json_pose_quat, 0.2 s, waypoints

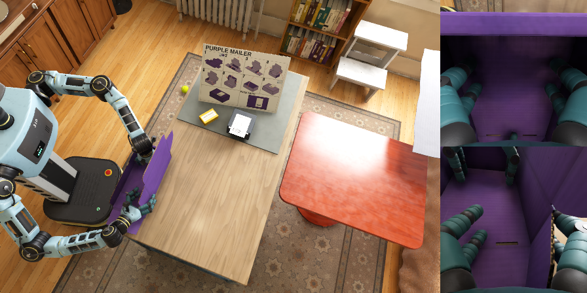R 540 -150 822, 35 88 -33, 94 -32 15, 70, tips 18 -43 131, 19 43 132, -19 44 131, -19 -44 131. L 532 12 807, 0 0 -100, 98 -22 0, 86, tips 19 51 131, 19 -51 131, -19 -51 131, -19 51 131. Base. Camera 843 -471 2094, 0 43 -90, 99 10 5
{"right": {"position": [0.540, -0.150, 0.822], "rotation": [0.283, -0.636, -0.512, -0.503], "gripper": 0.070, "thumb": [0.018, -0.043, 0.131], "index": [0.019, 0.043, 0.132], "middle": [-0.019, 0.044, 0.131], "ring": [-0.019, -0.044, 0.131]}, "left": {"position": [0.532, 0.012, 0.807], "rotation": [0.001, 0.780, 0.626, 0.002], "gripper": 0.086, "thumb": [0.019, 0.051, 0.131], "index": [0.019, -0.051, 0.131], "middle": [-0.019, -0.051, 0.131], "ring": [-0.019, 0.051, 0.131]}, "base": [0.000, 0.000, 0.000]}

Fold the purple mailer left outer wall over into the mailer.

{"right": {"position": [0.540, -0.163, 0.830], "rotation": [0.321, -0.635, -0.508, -0.485], "gripper": 0.086, "thumb": [0.018, -0.051, 0.132], "index": [0.019, 0.051, 0.131], "middle": [-0.019, 0.055, 0.131], "ring": [-0.019, -0.047, 0.132]}, "left": {"position": [0.533, 0.011, 0.792], "rotation": [0.002, 0.780, 0.626, 0.002]}}
